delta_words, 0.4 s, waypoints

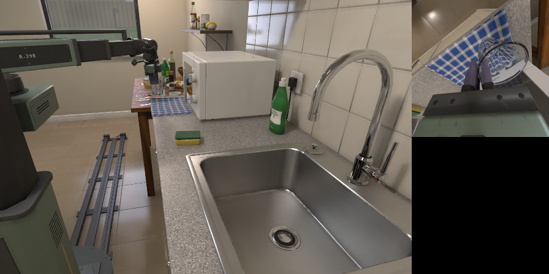R -273 267 1281, 2 98 21, 11 -21 97, 8. Base. Camera 1314, 0 42 91, 100 0 0

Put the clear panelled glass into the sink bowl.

R left 1 up 1 tipaway 0 close 8 B405500501
